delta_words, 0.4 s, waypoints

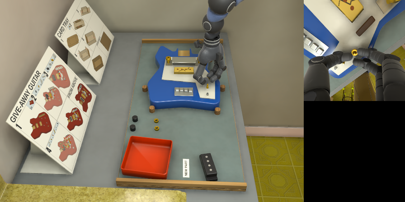R 196 846 1054, 1 100 -1, 81 0 59, 4, tips 0 -16 159, 15 16 161, -15 7 158. Base. Camera 911, -3 67 74, 100 5 0

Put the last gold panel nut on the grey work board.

R right 1 up 1 away 2 ccw 10 close 4t500504497i500492496m500500500 B500500500
